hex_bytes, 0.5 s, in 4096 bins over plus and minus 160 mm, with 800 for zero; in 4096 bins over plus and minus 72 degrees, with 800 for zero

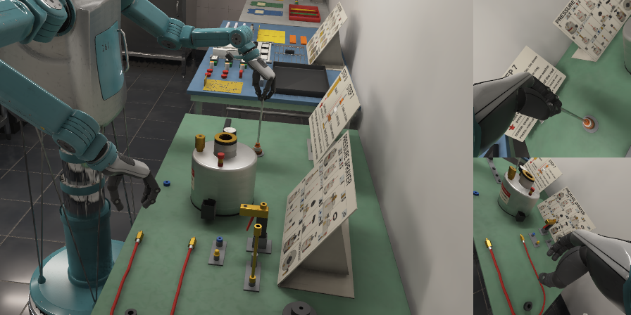R -191 620 899, 0 100 0, 91 0 41, 40, tips 15 19 124, 23 74 125, 6 74 125. L 132 638 1630, 0 100 0, -90 0 43, 0, tips 16 -42 124, 24 -49 125, 6 -55 125. Base. Camera 868, 3 48 88, 100 -6 0

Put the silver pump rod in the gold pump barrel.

80080080080080080095D80080080080080080080080080080480474E800800800FE7800800800800800800800800800800800800
